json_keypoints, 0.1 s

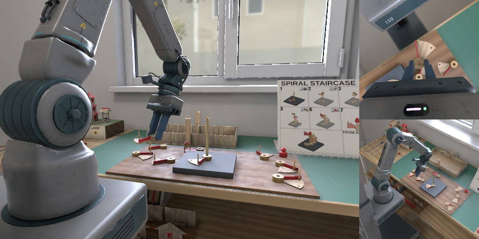R 383 -58 109, -37 21 -91, 48 88 1, 25. Base. Camera -253 -333 272, 94 29 -17, 29 -96 -1
{"arm": {"points": [426.9, -82.2, 217.9, 372.4, -77.3, 108.8, 393.9, -37.9, 109.1]}, "base": [0.0, 0.0, 0.000]}

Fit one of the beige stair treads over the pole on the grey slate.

{"arm": {"points": [448.8, -99.0, 247.8, 395.9, -105.7, 138.9, 402.7, -72.6, 138.8]}, "base": [-0.1, 0.0, -0.001]}
